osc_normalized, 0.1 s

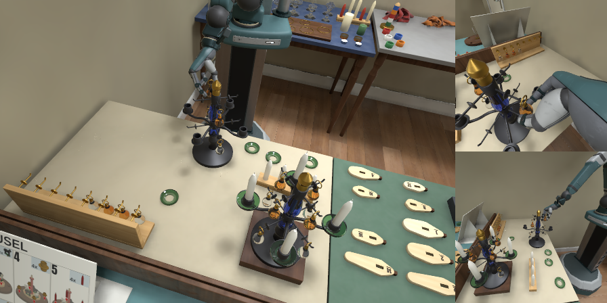R 557 -136 217, 50 41 -77, 36 -90 -24, 13, tips 15 26 124, 15 63 126, 7 45 62. Base. Camera 1349 -104 785, -68 5 -73, -2 100 8

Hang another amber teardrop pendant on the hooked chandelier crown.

[0.028, 0.010, -0.012, -0.001, -0.002, 0.019, 1.00, 0.000, 0.000, 0.000, 0.000, 0.000, 0.000, 0.000, 0.000, 0.000, 0.000, 0.000, 0.000]
